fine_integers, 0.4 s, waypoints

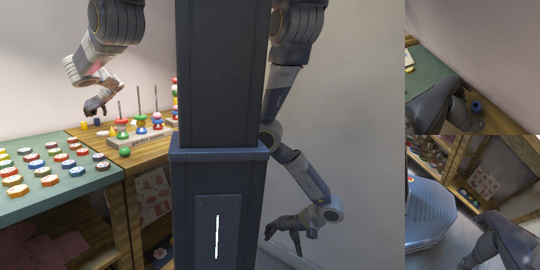R 103 -289 547, 0 0 -100, 65 76 0, 96, tips 15 -12 123, 21 106 124, 4 106 125, -13 107 122, -28 104 102. L 659 541 905, 51 16 -85, 30 -95 0, 47, tips 16 -4 124, 15 -89 125, 6 -43 75, -10 -40 66, -21 -39 60. Base. Camera -475 50 1172, 94 -7 -32, -7 -100 1
10331,-28878,54651,10893,29452,3,9600,1495,-1204,12306,2111,10566,12424,395,10634,12532,-1254,10670,12162,-2814,10437,10222,65864,54098,90456,-29094,-4426,-8382,4667,1553,-439,12421,1502,-8898,12546,646,-4314,7453,-983,-4022,6579,-2118,-3899,5965,0,0,0

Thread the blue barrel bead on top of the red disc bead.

10308,-28851,54670,10895,29457,-10,9600,1492,-1200,12307,2112,10562,12425,393,10631,12533,-1256,10666,12164,-2815,10434,10224,66086,54272,88737,-29060,-4549,-8361,3291,1453,-1739,12421,1502,-7698,12546,647,-4315,7464,-989,-4016,6537,-2090,-3892,5970,2,-5,0
